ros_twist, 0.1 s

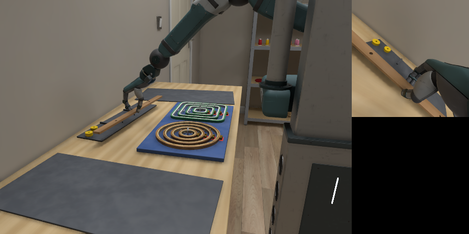R 102 690 63, -1 0 -100, 9 100 0, 20, tips 16 28 124, 20 63 125, 5 63 125. Base. Camera -848 252 400, 91 25 -34, 26 -97 0

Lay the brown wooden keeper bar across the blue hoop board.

twist: {linear: {x: -0.059, y: -0.207, z: 0.015}, angular: {x: 0.07, y: 0.00, z: 0.04}}
gripper: {position: 0.005}
thumb: {thumb_x: 0.000, thumb_y: 0.000, thumb_z: 0.000}
index: {index_x: 0.000, index_y: 0.000, index_z: 0.000}
middle: {middle_x: 0.000, middle_y: 0.000, middle_z: 0.000}
cmd_vel: {linear: {x: 0.000, y: 0.000}, angular: {z: 0.00}}
